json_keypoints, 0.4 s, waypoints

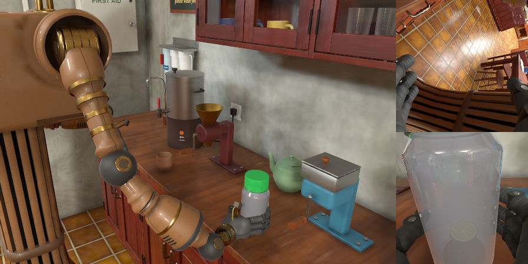R 504 -546 69, 97 26 0, 26 -97 0, 80, tips 0 -52 145, 23 46 146, 0 46 146, -23 46 147. L 260 74 119, -15 -85 -50, -59 -33 74, 119, tips 0 69 145, 23 -67 146, 0 -67 147, -23 -67 146. Camera -177 -1209 704, 53 77 -36, 83 -56 1
{"right": {"points": [388.2, -577.0, 69.2, 491.0, -497.2, 68.8, 517.1, -594.2, 68.6], "thumb": [0.0, -52.4, 144.8], "index": [23.0, 45.9, 146.4], "middle": [0.0, 45.7, 146.4], "ring": [-23.0, 45.5, 146.7]}, "left": {"points": [278.5, 176.5, 179.3, 219.4, 51.5, 170.5, 301.3, 96.8, 68.3], "thumb": [0.0, 69.3, 145.0], "index": [23.0, -66.9, 146.4], "middle": [0.0, -67.1, 146.5], "ring": [-23.0, -67.3, 146.5]}}

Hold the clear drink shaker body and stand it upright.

{"right": {"points": [388.5, -576.7, 69.1, 489.7, -491.1, 68.8, 519.0, -600.1, 68.6], "thumb": [0.0, -58.8, 144.6], "index": [23.0, 53.1, 146.4], "middle": [0.0, 54.0, 146.4], "ring": [-23.0, 52.9, 146.7]}, "left": {"points": [278.7, 175.8, 179.4, 219.9, 50.7, 170.4, 301.4, 96.3, 68.2], "thumb": [0.0, 69.5, 144.5], "index": [23.0, -66.5, 147.0], "middle": [0.0, -67.0, 146.6], "ring": [-23.0, -66.7, 146.2]}}
